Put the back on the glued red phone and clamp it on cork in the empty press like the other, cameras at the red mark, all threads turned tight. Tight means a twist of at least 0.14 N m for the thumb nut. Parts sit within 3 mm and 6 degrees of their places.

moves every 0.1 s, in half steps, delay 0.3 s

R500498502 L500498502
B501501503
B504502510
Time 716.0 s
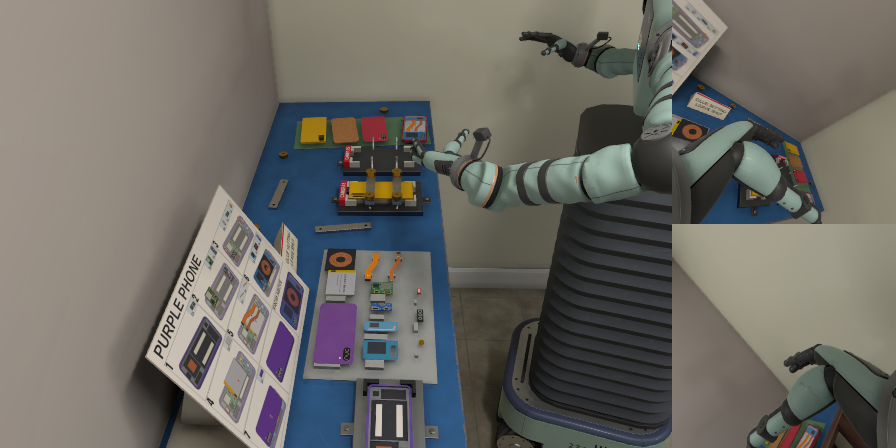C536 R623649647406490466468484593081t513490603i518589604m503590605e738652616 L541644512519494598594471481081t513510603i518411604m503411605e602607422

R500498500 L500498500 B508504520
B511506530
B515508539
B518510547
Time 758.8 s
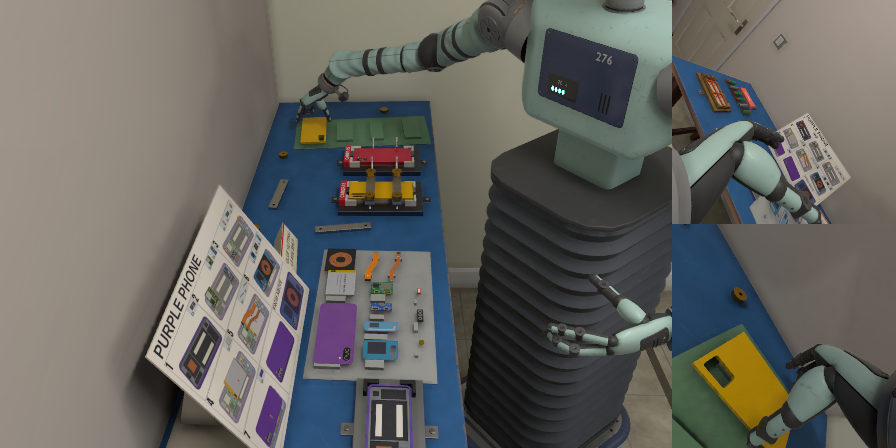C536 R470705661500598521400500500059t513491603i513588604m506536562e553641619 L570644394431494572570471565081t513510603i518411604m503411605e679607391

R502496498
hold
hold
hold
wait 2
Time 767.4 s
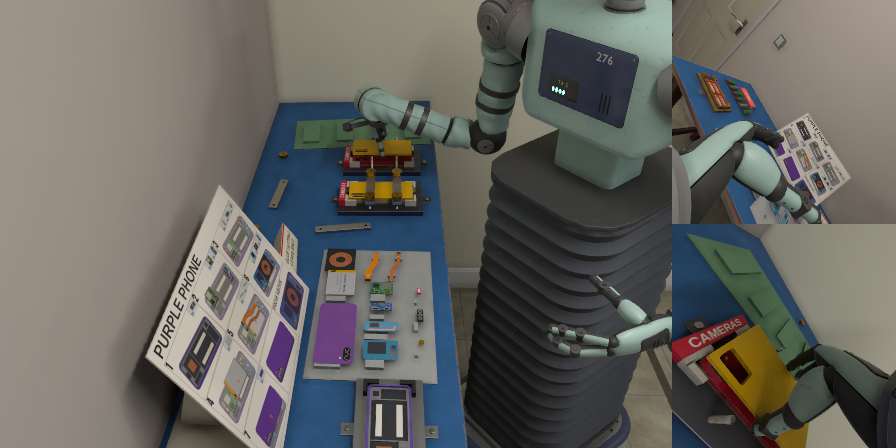C536 R519703612520598499507500600048t513498605i513579606m506538553e579677573 L570645393431494572570471565081t513510603i518411604m503411605e679607391

R502524502501500496500
R500522502
R500516502
hold
hold
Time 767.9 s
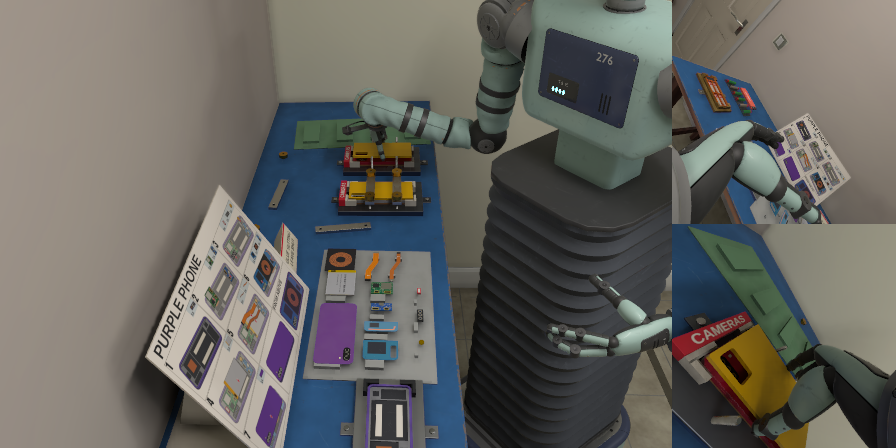C536 R519706612522598499507499600048t513498605i513579606m506538553e580677574 L570645393431494572570471565081t513510603i518411604m503411605e679607391

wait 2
R500500500t501511501i500489501
Rt500499500i500499500
Ri500501500
Rt500498500i500501500
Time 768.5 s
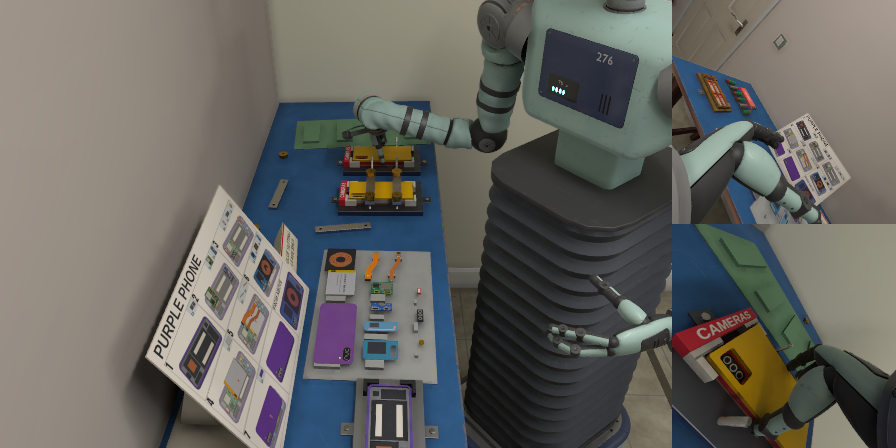C536 R519708612522598499507499600048t513498605i513580606m506538553e580677575 L570645393431494572570471565081t513510603i518411604m503411605e679607391

R500496502t500499500i500502500
R500494502t500498500i500502500
R500490502t500495499i500505499m500499504
R500482502m500499506
R500470500i500503499m500499506e491502494
R502462500m500500505e487502492
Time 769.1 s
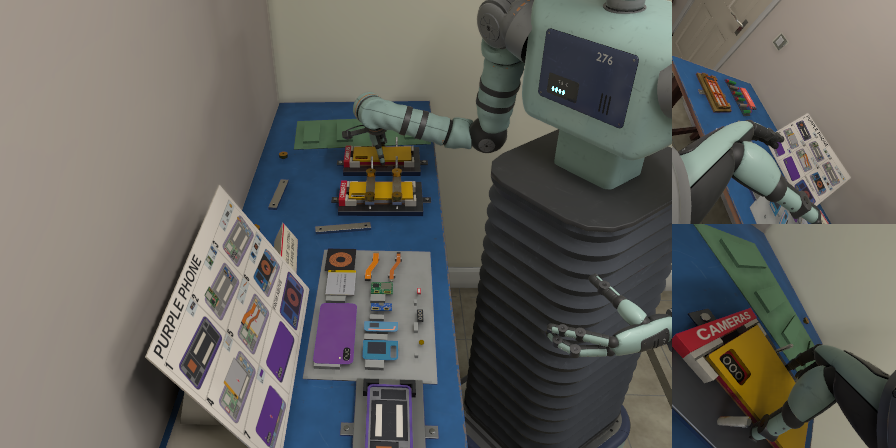C536 R519708613522598499507499600054t513495604i513584605m506538553e580677575 L570645393431494572570471565081t513510603i518411604m503411605e679607391

R502464502i500501500m500500504e488502490
R500474502e490500490
R500486500e493500495
Re496500499
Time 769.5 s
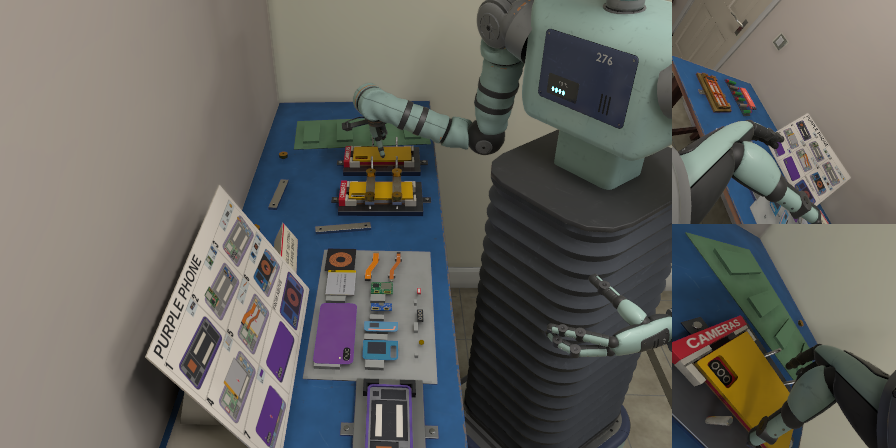C536 R519701613522598499507499600059t513491604i513587604m506536560e578677573 L570645393431494572570471565081t513510603i518411604m503411605e679607391

hold
hold
hold
hold
Rt500499500
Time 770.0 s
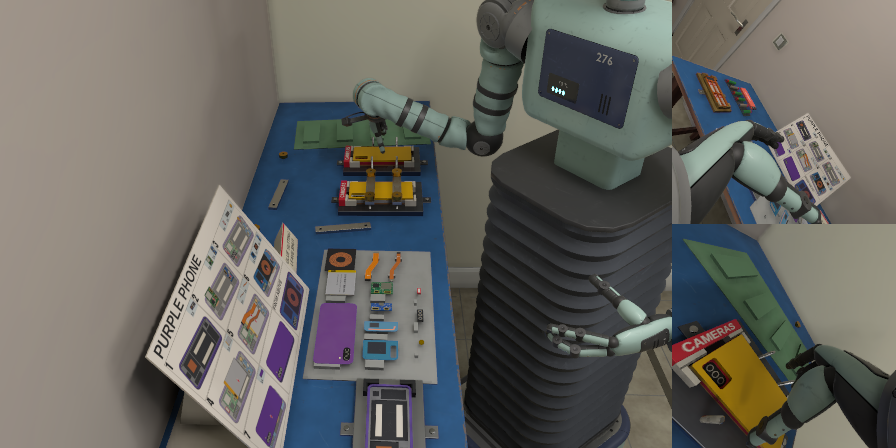C536 R519699612522598499507499600060t513490603i513588604m506536562e577677572 L570645393431494572570471565081t513510603i518411604m503411605e679607391

Ri500501500
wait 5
R485496495500496500500t500502501i500497501
R468496486500490502500t500507501i500492499
R450498475499476504500t500510498i500488494
R435498466499462506500t500512494i500488489e489490537
R424498460499456508500i500490488e483486548
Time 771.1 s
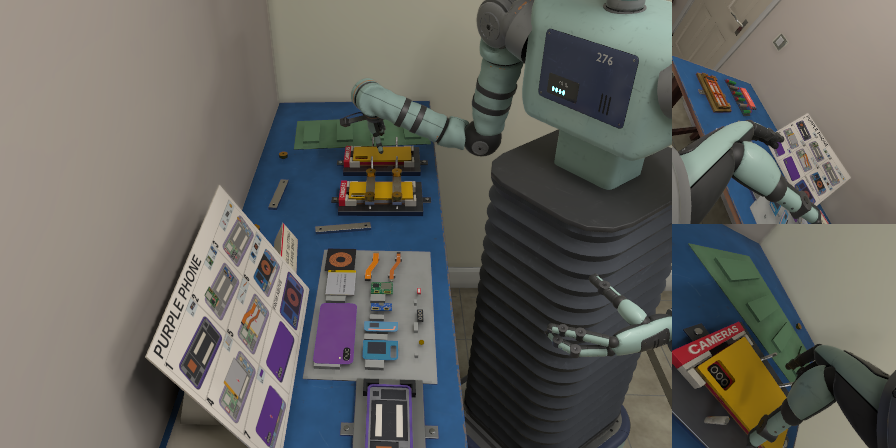C536 R517699612522598500505499600058t513491604i513586605m506536562e576677572 L570645393431494572570471565081t513510603i518411604m503411605e679607391

R416498457497454508500i500490492e472484546
R413498454497456508500t497498492i501491496e458484539
R411498454497460508500t499496490i501498499e451482534
R416498457495462507500t498499488i500497500e454478532
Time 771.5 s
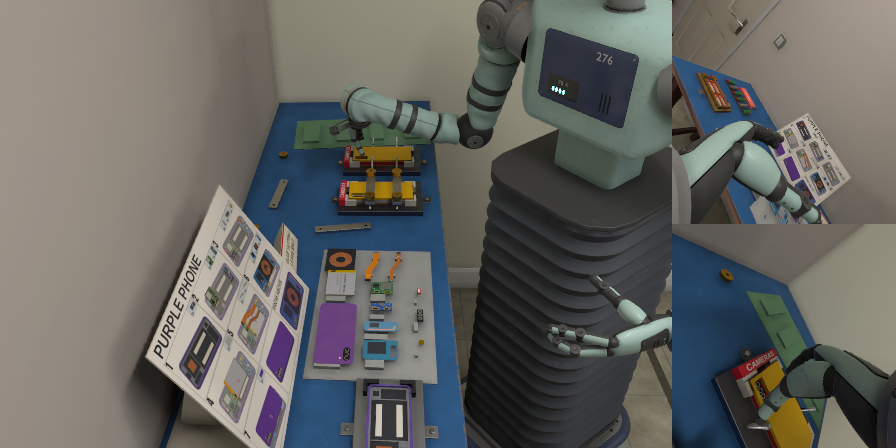C536 R501699604517598505477499597031t517509604i513569594m506536562e572675578 L570645393431494572570471565081t513510603i518411604m503411605e679607391

R422498460495460507500t499506492i500498500e457474535
R420500459495454507500t500510495e455470539
R418500459493452507500t500502500i501497499e451466538
R421504462493450507500t500497500i500499500
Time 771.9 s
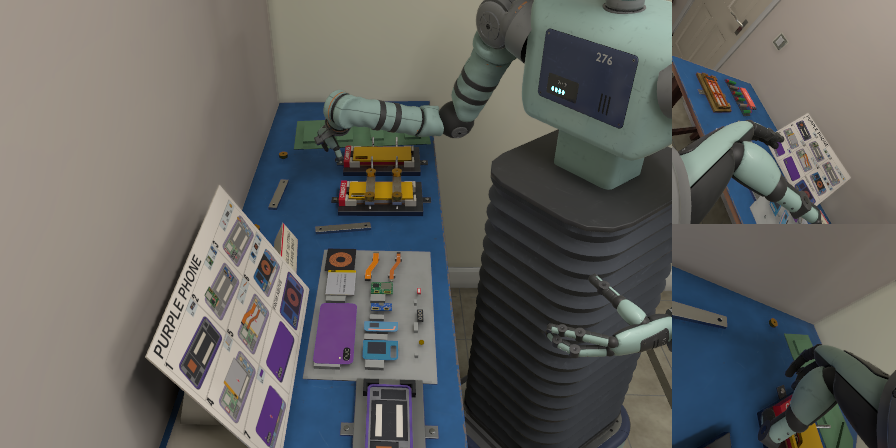C536 R482699594511599507449499586030t513507595i513564592m506536562e562671585 L570645393431494572570471565081t513510603i518411604m503411605e679607391

R427508465493448507500t500502499
R437510468491448506500t500504498i500498500
R446514472491450505500t501509497i501493498m500500498
R452520475491450505500t501503499i500501500m500500501
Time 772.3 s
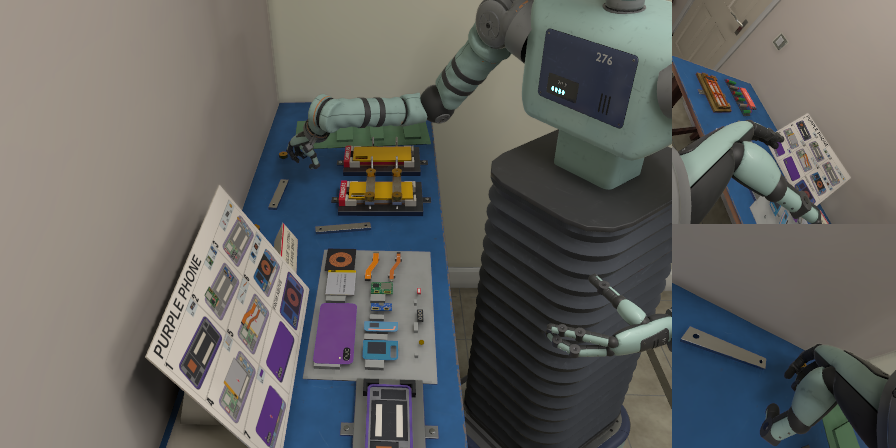C536 R464700585505600507421500562025t513511592i514561591m506536562e552664593 L570645393431494572570471565081t513510603i518411604m503411605e679607391

R459526480491454505500
R473530489493468503500
R485526495496482501500
R494514499498492502500
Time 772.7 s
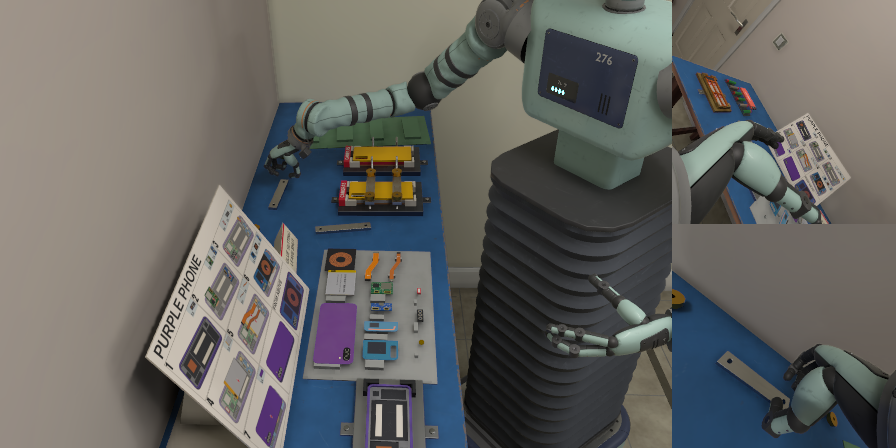C536 R452705578501600502404500528017t514518590i514559591m506536562e544657598 L570645393431494572570471565081t513510603i518411604m503411605e679607391

hold
hold
hold
hold
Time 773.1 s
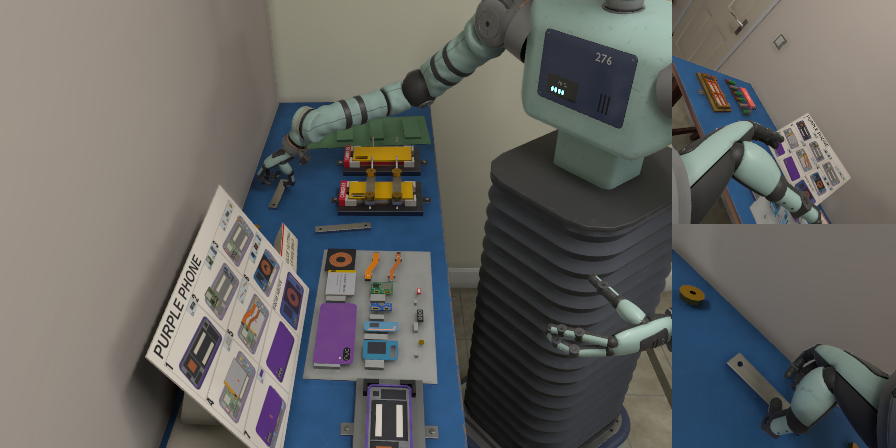C536 R449710577500600500401500517019t514517590i514562591m506536563e541655598 L570645393431494572570471565081t513510603i518411604m503411605e679607391

hold
hold
R504496501
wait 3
R502508502
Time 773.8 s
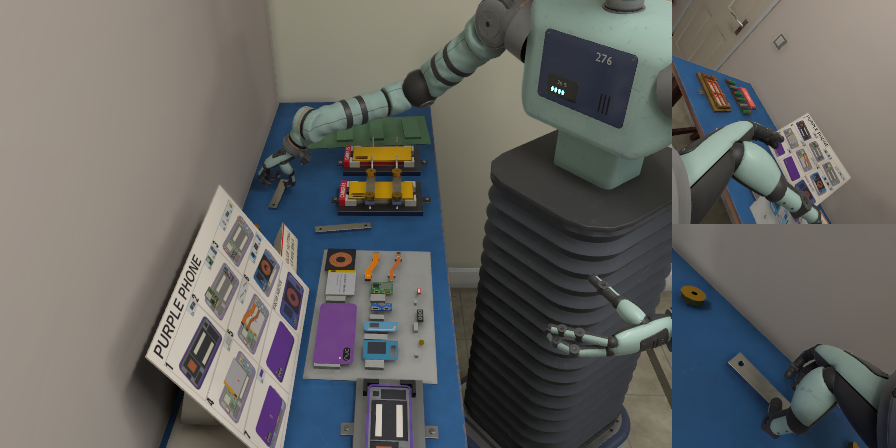C536 R449710577500600500401500517019t514517590i514562591m506536563e542656598 L570645393431494572570471565081t513510603i518411604m503411605e679607391

R500518502
R500524502
R502526502
R502520500
R502512500
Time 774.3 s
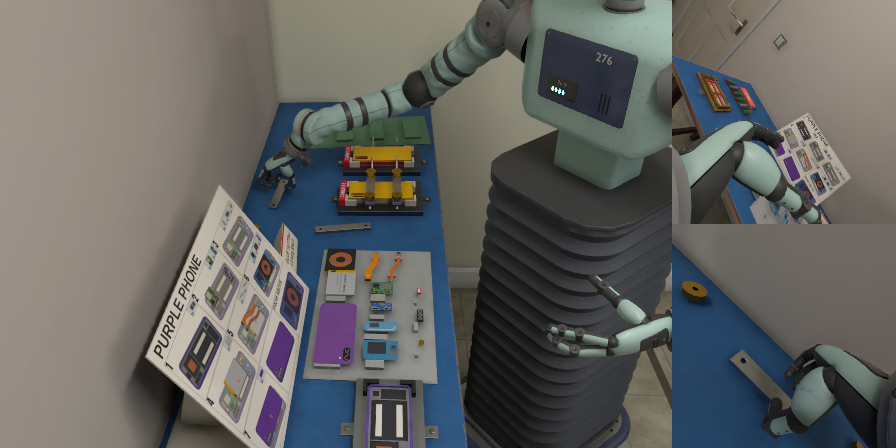C536 R449712577500600500401500517019t514517590i514562591m506536563e542656597 L570645393431494572570471565081t513510603i518411604m503411605e679607391

R502504500
hold
hold
hold
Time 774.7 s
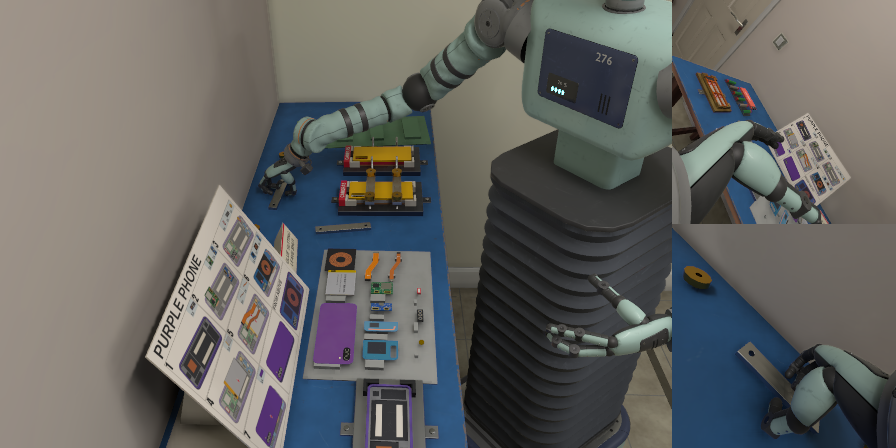C536 R449717577500600500401500517019t514517590i514561591m506536563e541657595 L570645393431494572570471565081t513510603i518411604m503411605e679607391

Rt500505501i500495501
Rt501510500i501490501
Rt500502500i500497500m500500499
Rt500506498i501494498m500500497
Rt501509496i502492496
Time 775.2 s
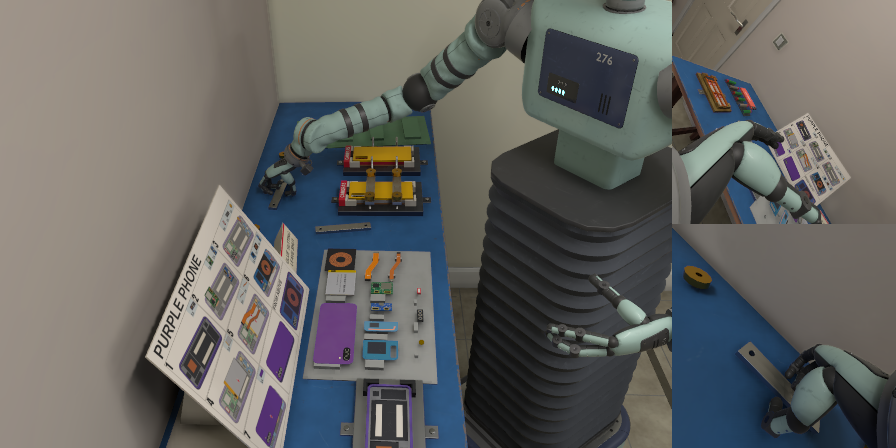C536 R449717577500600500401500517016t514519591i514560591m506536563e541657595 L570645393431494572570471565081t513510603i518411604m503411605e679607391

Rm500500497
R502492502t501510497i501491497m500500497
R504482503t501510496i501490496
R513464508500498500500t501510496i501489496m500500497
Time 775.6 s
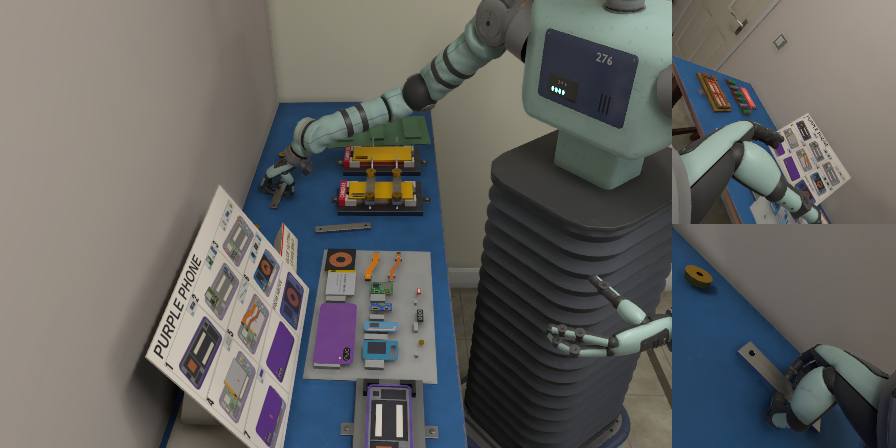C536 R449718577500600500401500517009t514524590i515555590m506536560e541657595 L570645393431494572570471565081t513510603i518411604m503411605e679607391

R528448515i502489495
R548444527498496500500
R568452540t501511495m500500497e559476569
R579466547500496500500
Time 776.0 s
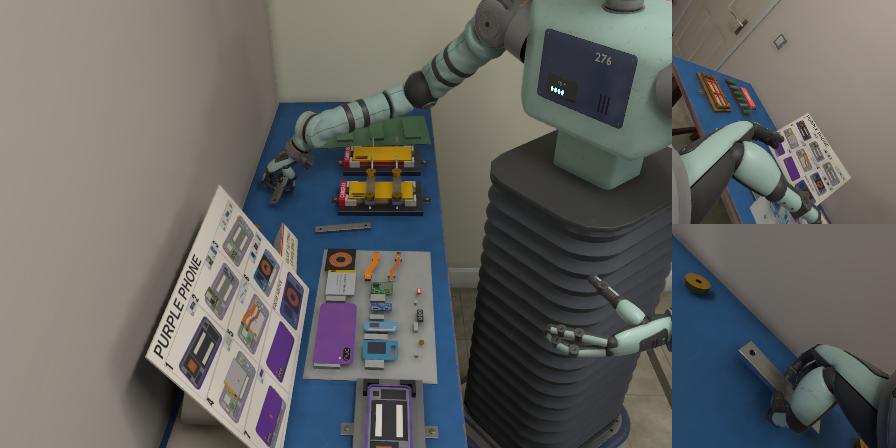C536 R451713578500600500401500516009t515525590i514555591m506536557e543656598 L569645393431494572570471565081t513510603i518411604m503411605e679607391

R585478548500496500500
R585486550500496500500
R587492550m500501499
R587496550500498498500
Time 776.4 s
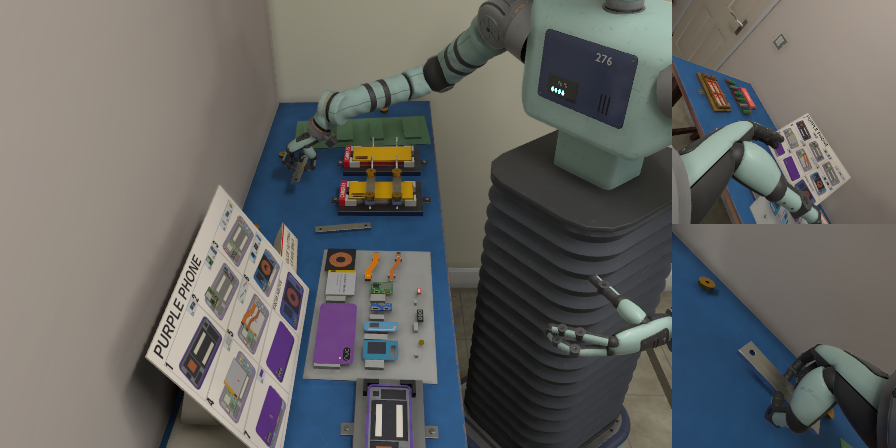C536 R466704587499600500401499513009t515525591i515555591m506536554e555652611 L570645394431494572570471565081t513510603i518411604m503411605e679607391

R587498550500496498500
R587498550
R585498550500498500500
R581498547500498500500
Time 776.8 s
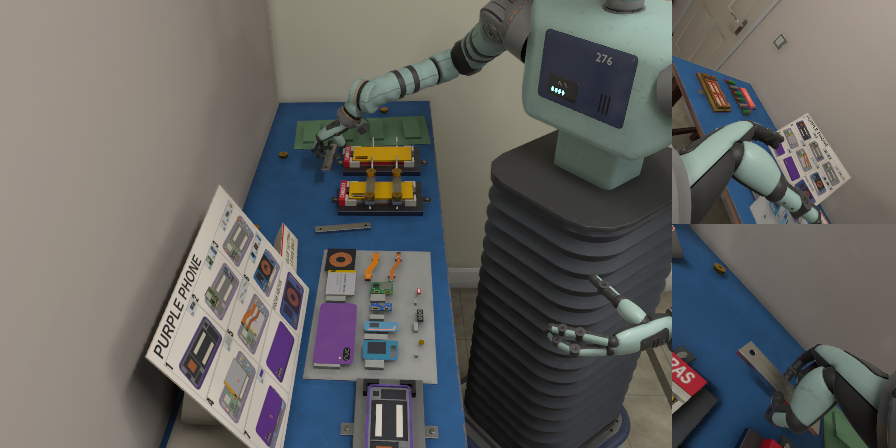C536 R485702598500600500401500511009t515525591i515555591m506537553e574646621 L570645394431494572570471565081t513510603i518411604m503411605e679607391

R577498544500498500500
R563498536
R542500524
R524500514
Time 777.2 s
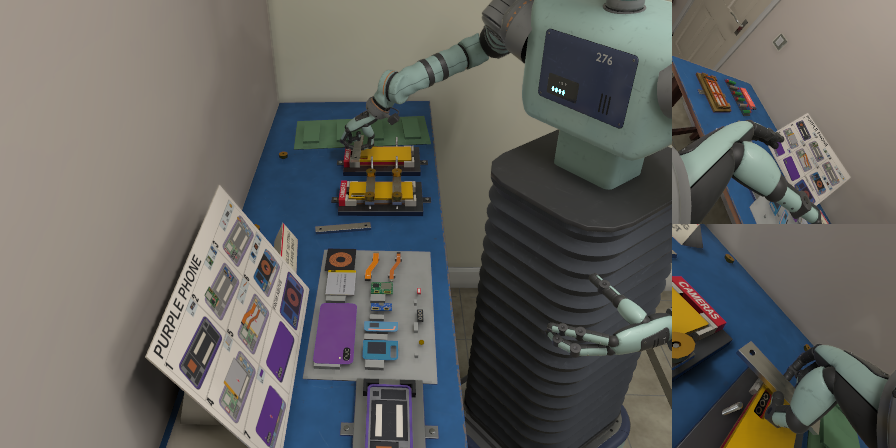C536 R504702608499600500400499509009t515525591i515555591m506537553e593637627 L570644394431494572570471565081t513510603i518411604m503411605e679607391

hold
R500498502
hold
hold
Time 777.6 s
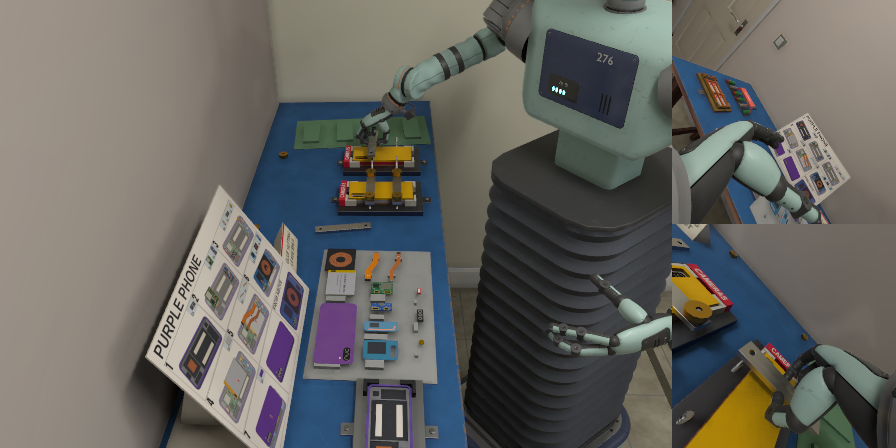C536 R512702613499600500400499508009t515525591i515555591m506537553e602632627 L570644394431494572570471565081t513510603i518411604m503411605e679607391

hold
hold
R498498498498498500500
hold
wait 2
